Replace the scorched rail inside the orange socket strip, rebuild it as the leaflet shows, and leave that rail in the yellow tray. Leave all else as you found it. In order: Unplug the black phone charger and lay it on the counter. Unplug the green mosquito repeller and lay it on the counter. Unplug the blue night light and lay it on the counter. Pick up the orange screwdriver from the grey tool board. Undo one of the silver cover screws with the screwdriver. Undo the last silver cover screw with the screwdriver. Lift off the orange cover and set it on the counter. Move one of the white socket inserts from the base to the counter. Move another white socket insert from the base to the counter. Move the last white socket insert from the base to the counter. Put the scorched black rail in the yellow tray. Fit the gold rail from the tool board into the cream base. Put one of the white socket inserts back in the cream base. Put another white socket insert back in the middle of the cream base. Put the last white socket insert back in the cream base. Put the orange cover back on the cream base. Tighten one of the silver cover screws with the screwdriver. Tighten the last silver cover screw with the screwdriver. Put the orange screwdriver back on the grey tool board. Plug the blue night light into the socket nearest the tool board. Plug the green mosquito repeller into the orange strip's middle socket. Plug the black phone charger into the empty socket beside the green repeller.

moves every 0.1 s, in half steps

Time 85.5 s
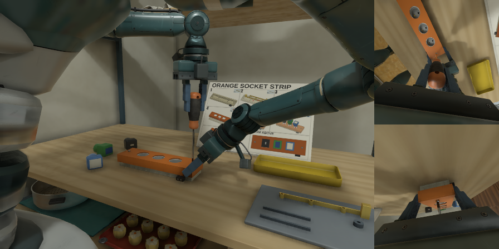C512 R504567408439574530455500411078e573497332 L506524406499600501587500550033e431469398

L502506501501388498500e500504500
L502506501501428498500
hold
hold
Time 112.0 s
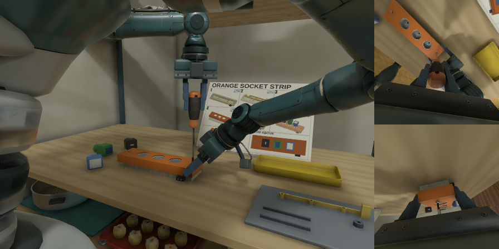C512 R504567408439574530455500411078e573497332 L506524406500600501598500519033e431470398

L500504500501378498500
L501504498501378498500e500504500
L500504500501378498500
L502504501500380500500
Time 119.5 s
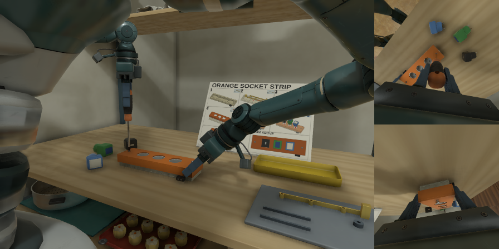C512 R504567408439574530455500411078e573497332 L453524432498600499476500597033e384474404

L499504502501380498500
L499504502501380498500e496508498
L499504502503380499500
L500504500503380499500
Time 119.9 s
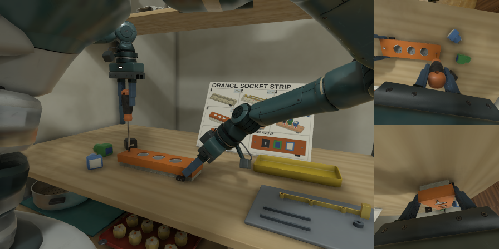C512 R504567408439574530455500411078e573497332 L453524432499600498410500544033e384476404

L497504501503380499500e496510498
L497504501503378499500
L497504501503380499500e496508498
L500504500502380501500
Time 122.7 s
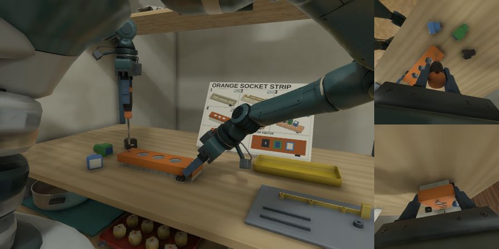C512 R504567408439574530455500411078e573497332 L453522432499600500504500600033e384473404

L500500500499616502500
L500500500500618500500
L501500498498616499500e496490500
L501500498498616499500
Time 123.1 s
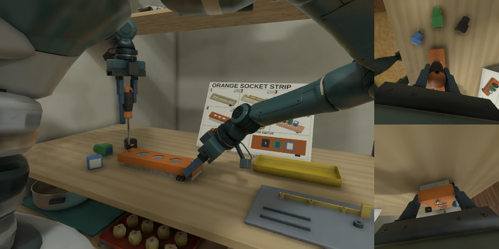C512 R504567408439574530455500411078e573497332 L453522432499600501578500562033e384472404

L500498500500616500500
L500498500500616500500
L499500497500618500500
L499502497500608500500e498496499
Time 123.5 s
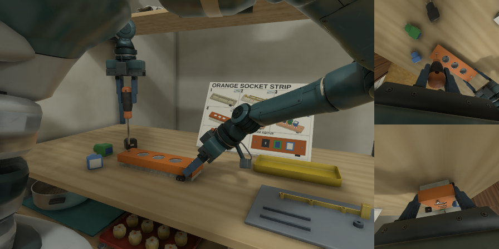C512 R504567408439574530455500411078e573497332 L453522432500600502598500481033e383472404

L500510500500568500500
L500518500500518500500
L500516500500456500500
L502504501500408500500
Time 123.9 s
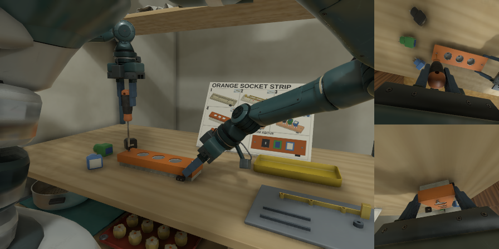C512 R504567408439574530455500411078e572496332 L453524432500600502594500465033e383473404

L502504501500384500500e502500501
L500504500501380498500
L500504500501378498500
L499504502501378498500
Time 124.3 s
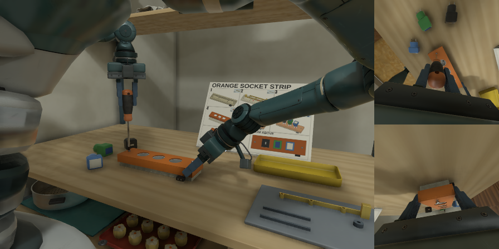C512 R504567408439574530455500411078e573497332 L453524432499600502588500547033e383473404

L501504503500378500500
L502504501500380500500e506506500
L500504500500380500500
L499504502501378498500
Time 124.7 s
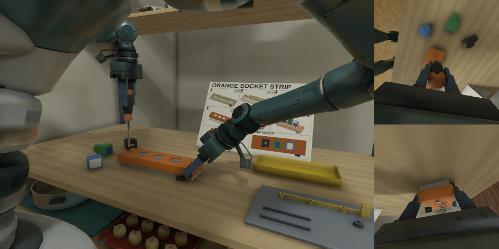C512 R504567408439574530455500411078e573496332 L453524432498600500520500598033e384475404

L499504502501378498500e498506499
L500504500501378498500
L498504499503380499500
L498504499501378498500
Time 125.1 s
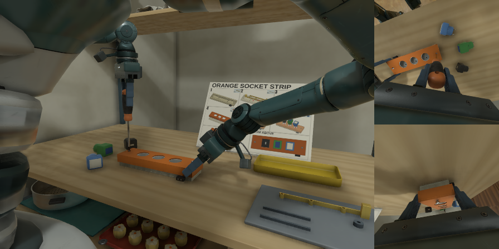C512 R504567408439574530455500411078e573497332 L453524432499600499438500578033e384476404

L497504501500378500500e496506498
L500504500500378500500
L500504500500380500500
L498504499500378500500
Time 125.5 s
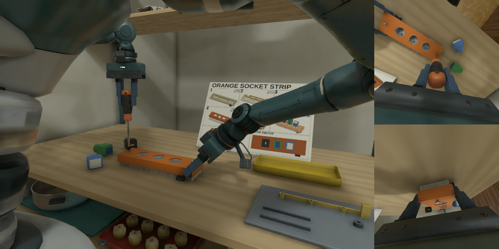C512 R504567408439574530455500411078e573497332 L453524432500600498400500503033e384478403

L498504499500378500500e494506498
L499504497502378501500
L499504497502378501500
L498504499500388500500
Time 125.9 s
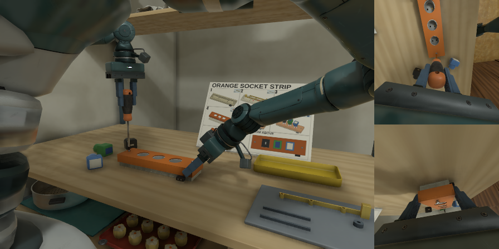C512 R504567408439574530455500411078e573497332 L453524432501600499434500425033e383479403

L500504500500426500500
L500504500500472500500
hold
hold
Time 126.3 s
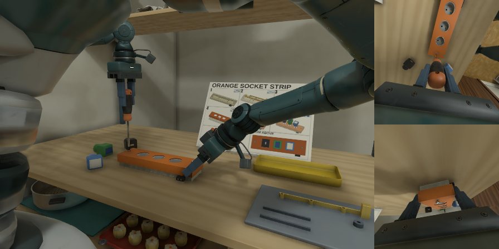C512 R504567408439574530455500411078e573497332 L453524432501600500461500408033e383481403

L500494500500508500500
L500486500500524500500
L499484502500560500500
L497492501500596500500e501486503
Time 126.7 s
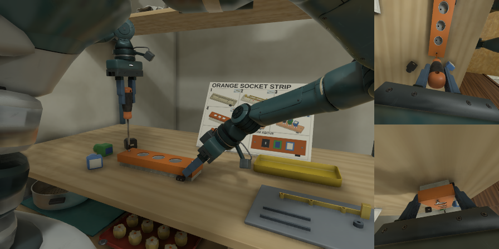C512 R504567408439574530455500411078e573497332 L453522432501600500442500418032e383480403

L500498500500614500500e501486503
L500500500498618499500
L500500500497616501500
L499500502499616502500
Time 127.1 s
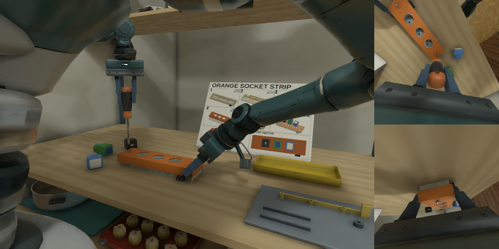C512 R504567408439574530455500411078e573497332 L453522432500600498401500489032e384478403

L502500501500618500500e499484502
L502500501500616500500
L500498500500616500500
L502498501500616500500
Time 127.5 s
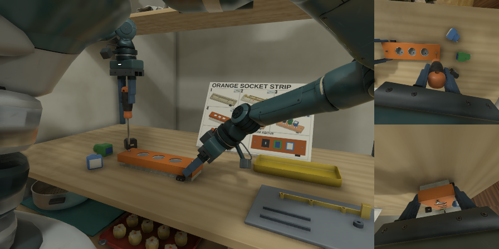C512 R504567408439574530455500411078e573497332 L453522432499600499427500568032e384475404

L502498501500618500500
L502500501499618502500
L500500500499618502500e500492500
L501500498500618500500
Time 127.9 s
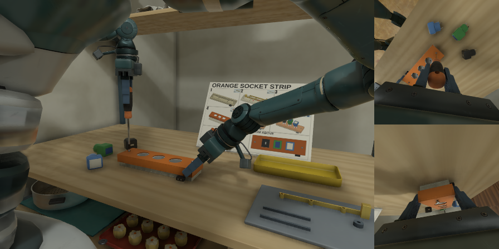C512 R504567408439574530455500411078e573496332 L453522432498600500504500600032e384474404

L501500498498616499500
L501500498498618499500
L500498500500618500500e497490501
L500498500500616500500
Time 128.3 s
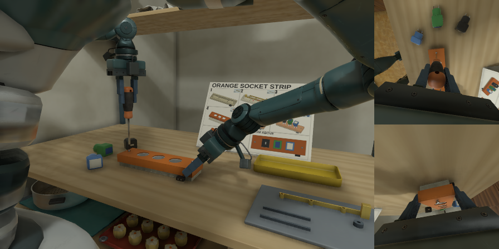C512 R504567408439574530455500411078e573496332 L453522432499600501578500562032e384473404

L498500499500618500500
L499500497500618500500
L499500497500616500500e497494501
L501500498500608500500
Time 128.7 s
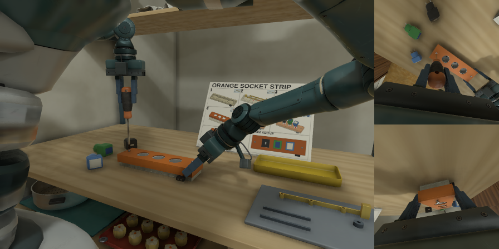C512 R504567408439574530455500411078e573497332 L453522432500600502598500481032e383472404

L500508500500570500500
L500516500500520500500
L499516502500456500500
L502506501500406500500e506504500
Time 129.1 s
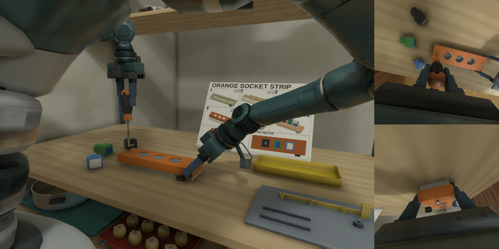C512 R504567408439574530455500411078e573497332 L453524432500600502594500465033e382473404

L502504501500386500500
L500504500500382500500
L500504500501380498500e502504501
L500504500501380498500
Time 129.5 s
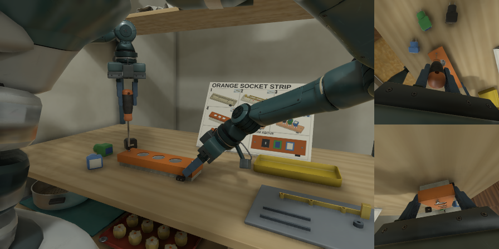C512 R504567408439574530455500411078e573497332 L453524432499600502588500548033e383474404

L499504502500382500500
L501504503500380500500
L499504502500380500500e503508499
L500504500501380498500
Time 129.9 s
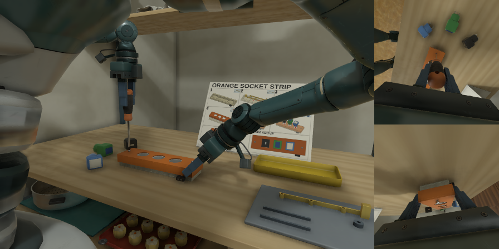C512 R504567408439574530455500411078e573496332 L453524432498600500520500598033e385475404

L498504499501380498500
L500504500501378498500e500508500
L499504502500380500500
L499504502500382500500
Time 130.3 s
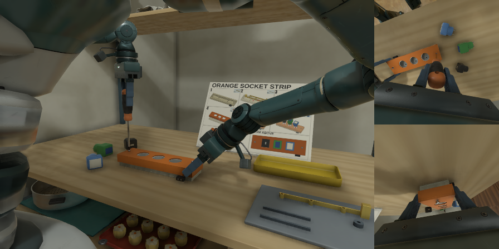C512 R504567408439574530455500411078e573497332 L453524432499600499437500578033e384477404

L498504499503380499500e496508498
L498504499503378499500
L498504499503380499500
L500504500500382500500
